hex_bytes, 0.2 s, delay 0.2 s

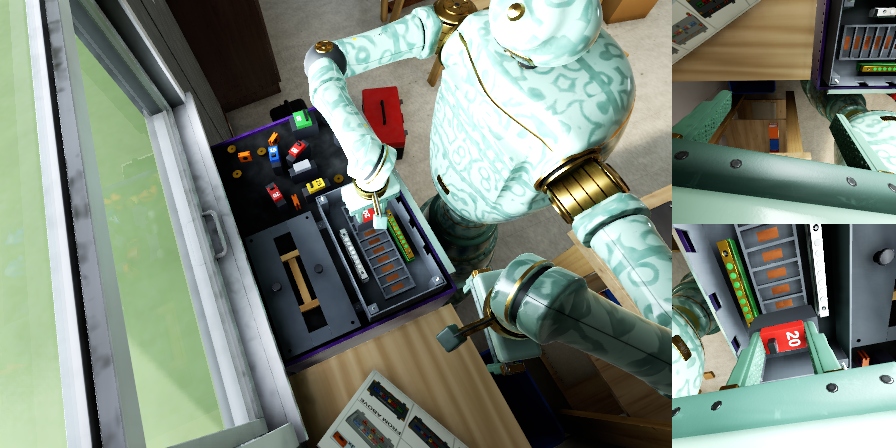R 19 762 360, 0 100 0, -92 0 -39, 43. L 182 604 84, 2 100 0, -16 0 99, 110. Base. Camera 907, -7 91 40, 100 8 0

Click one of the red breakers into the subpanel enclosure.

8027FB82D800800800B29800800800800800800000800800800
